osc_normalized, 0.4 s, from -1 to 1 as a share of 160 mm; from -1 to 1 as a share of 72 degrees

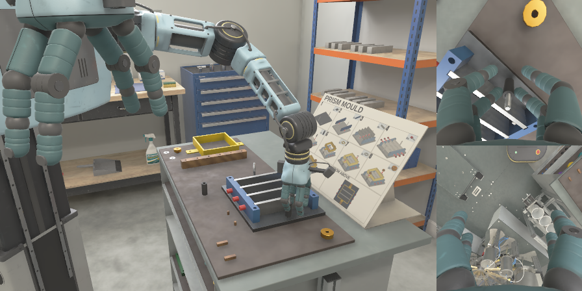R 427 -196 455, 0 0 -100, 0 100 0, 112, tips 19 -66 131, 19 66 131, -19 66 131, -19 -66 131. L 480 360 64, 2 4 -100, 1 -100 -4, 32, tips 18 24 131, 19 -24 131, -19 -17 130, -19 15 130. Base. Camera 658 -402 539, -44 82 -37, 89 46 -3

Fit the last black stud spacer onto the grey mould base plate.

[0.000, 0.000, 0.000, 0.000, 0.000, 0.000, -1.00, 0.000, 0.000, 0.000, 0.000, 0.000, 0.000, 0.000, 0.000, 0.000, 0.000, 0.000, 0.000, -0.149, 0.029, 0.258, 0.000, -0.003, 0.057, 0.44, 0.000, 0.000, 0.000, 0.000, 0.000, 0.000, 0.000, -0.040, 0.001, 0.000, 0.047, 0.008, 0.000, 0.000, 0.000]
